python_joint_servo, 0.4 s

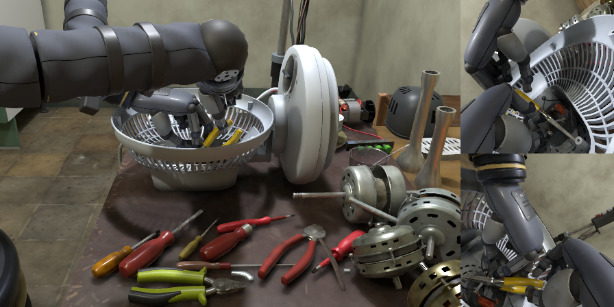R joints 74 6 -70 38 115 -64 -90, 671 49 102, 22 29 -93, -23 94 24, 5, tips 15 33 124, 16 63 125, 6 43 73, -10 40 65, -21 39 59. L joints 91 18 -123 97 -161 68 -67, 627 51 50, 39 5 -92, -92 1 -39, 0, tips 14 -40 122, 23 -48 125, 6 -57 125, -10 -41 60, -22 -40 54. Torso joints 350. Camera 666 -646 396, 3 89 -45, 100 -2 2
right.servo_j([1.296, 0.105, -1.220, 0.663, 2.011, -1.115, -1.579])
right.gripper.move(0.005)
right.move_thumb(0.015, 0.033, 0.124)
right.move_index(0.016, 0.063, 0.125)
right.move_middle(0.006, 0.043, 0.073)
right.move_ring(-0.010, 0.040, 0.065)
right.move_little(-0.021, 0.039, 0.059)
left.servo_j([1.587, 0.315, -2.142, 1.693, -2.806, 1.190, -1.178])
left.gripper.move(0.000)
left.move_thumb(0.014, -0.040, 0.122)
left.move_index(0.023, -0.048, 0.125)
left.move_middle(0.006, -0.057, 0.125)
left.move_ring(-0.010, -0.041, 0.060)
left.move_little(-0.022, -0.040, 0.054)
torso.move(0.350)

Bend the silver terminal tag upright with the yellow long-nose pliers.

right.servo_j([1.332, 0.029, -1.234, 0.514, 2.008, -1.187, -1.571])
right.gripper.move(0.008)
right.move_thumb(0.015, 0.030, 0.125)
right.move_index(0.016, 0.064, 0.126)
right.move_middle(0.006, 0.043, 0.074)
right.move_ring(-0.010, 0.040, 0.066)
right.move_little(-0.021, 0.039, 0.060)
left.servo_j([1.568, 0.311, -2.150, 1.671, -2.803, 1.171, -1.178])
left.move_thumb(0.016, -0.041, 0.122)
left.move_index(0.022, -0.046, 0.124)
left.move_middle(0.006, -0.051, 0.124)
left.move_little(-0.021, -0.040, 0.054)
